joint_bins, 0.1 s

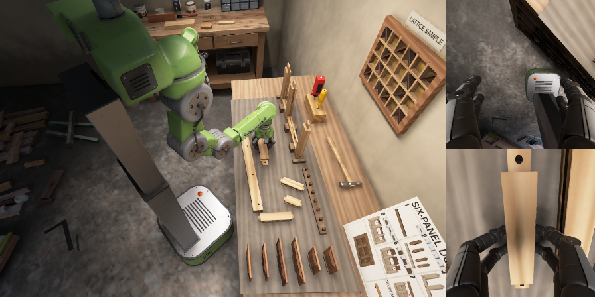R joints -4 -13 46 57 145 110 8, 467 -170 29, -1 0 -100, -77 64 0, 39, tips 19 -27 147, 18 28 147, -18 28 146, -18 -27 147. L joints 19 -34 91 55 59 -146 130, 426 315 230, 0 0 -100, 0 -100 0, 126, tips 18 74 147, 18 -74 147, -18 -74 147, -18 74 147. Torso joints 817. Base. Camera -139 -662 989, 36 51 -78, 76 -65 -8

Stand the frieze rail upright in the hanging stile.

128 128 128 128 128 128 128 41 128 131 127 128 122 127 128 123 127 128 133 126 128 128 128 128 128 128 128 255 128 128 128 128 128 128 128 128 128 128 128 128 128 128 128 128
